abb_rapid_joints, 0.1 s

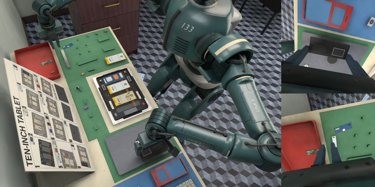R joints 87 47 -90 69 -91 86 -72, 563 -346 911, 1 0 -100, -100 -7 -1, 17. L joints 95 76 -101 124 88 -84 -41, 360 314 916, 0 -1 -100, 100 1 0, 109. Torso joints 375. Base. Camera 557 536 1693, -28 -48 -83, -90 43 5
T_ROB_R: MoveAbsJ [86.6,46.7,-90.2,69.0,-91.4,86.4,-71.8], vmax, fine, tool0;
T_ROB_R: g_MoveTo 16.7;
T_ROB_L: MoveAbsJ [94.7,75.7,-100.6,123.9,87.7,-84.0,-41.4], vmax, fine, tool0;
T_ROB_L: g_MoveTo 109.0;
Set_torso [375.2];
Set_base [0.0,0.0,0.0];

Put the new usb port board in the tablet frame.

T_ROB_R: MoveAbsJ [85.3,55.3,-90.0,79.2,-91.6,85.4,-72.2], vmax, fine, tool0;
T_ROB_L: MoveAbsJ [94.7,75.6,-100.6,123.9,87.7,-84.1,-41.4], vmax, fine, tool0;
T_ROB_L: g_MoveTo 100.0;
Set_base [0.1,0.1,0.0];
